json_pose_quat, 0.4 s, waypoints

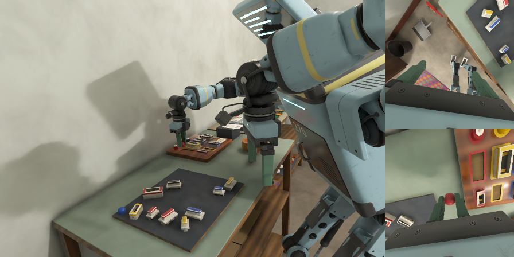R 556 -363 107, 0 0 -100, -56 -83 0, 25. L 345 259 267, 0 0 -100, 0 -100 0, 110. Base. Camera 488 774 539, 1 -95 -30, -100 2 -9
{"right": {"position": [0.556, -0.363, 0.107], "rotation": [0.000, -0.955, 0.295, 0.001], "gripper": 0.025}, "left": {"position": [0.345, 0.259, 0.267], "rotation": [0.001, 1.000, 0.001, 0.001], "gripper": 0.110}, "base": [0.000, 0.000, 0.000]}

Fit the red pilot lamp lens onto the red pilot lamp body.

{"right": {"position": [0.593, -0.476, 0.098], "rotation": [-0.001, -0.955, 0.296, 0.000], "gripper": 0.000}}
